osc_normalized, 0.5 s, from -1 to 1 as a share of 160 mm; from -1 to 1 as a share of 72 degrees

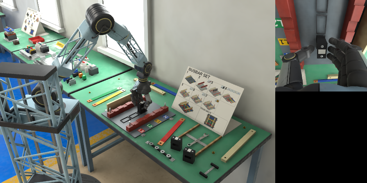R 415 -436 72, 5 7 -100, 59 81 8, 44, tips 0 -35 175, 30 32 178, 0 33 178, -30 32 178. Base. Camera -1123 -823 1066, 84 23 -49, 24 -97 -4

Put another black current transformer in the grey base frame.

[-0.030, -0.022, 0.217, 0.000, 0.000, -0.013, 0.40, 0.000, -0.002, 0.006, 0.000, 0.000, 0.000, 0.000, 0.000, 0.000, 0.000, 0.000, 0.000, 0.000, 0.000, 0.000]
